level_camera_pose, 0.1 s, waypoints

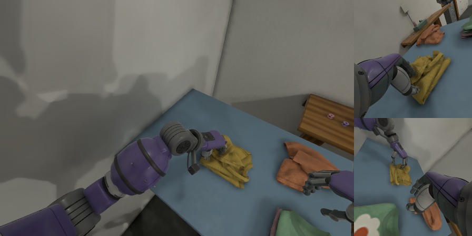R 331 402 101, -3 100 9, -34 -9 94, 31, tips 15 24 124, 21 70 125, 4 70 125, -12 70 121. L 133 504 280, 18 98 9, -88 20 -42, 35, tips 15 -22 125, 21 -72 126, 4 -72 126, -12 -73 122. Base. Head 8 48. Camera 544, 0 74 67, 100 0 0
R583601275497600509466491594031t500500500i500500500m500500500r500500500 L533626320518598509412520458035t500500500i500500500m500500500r500500500 B500500500 E500500

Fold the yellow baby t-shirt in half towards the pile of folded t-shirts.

Rt500499500m500501500r500499500 L534626320517598509411519458023t500493500i500505500m500506500r500506500 E501500
